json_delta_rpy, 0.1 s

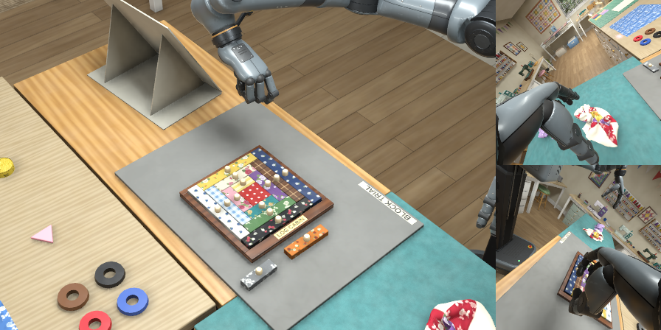R 381 -596 140, 3 7 -100, 25 96 8, 12, tips 17 26 108, 26 65 109, 6 44 75, -13 41 66. L 505 -29 287, 0 0 -100, -100 0 0, 96, tips 17 13 122, 29 -106 123, 6 -107 125, -18 -107 121. Camera 1352 80 1114, -58 -41 -70, -58 81 0

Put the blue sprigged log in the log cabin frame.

{"done": true}
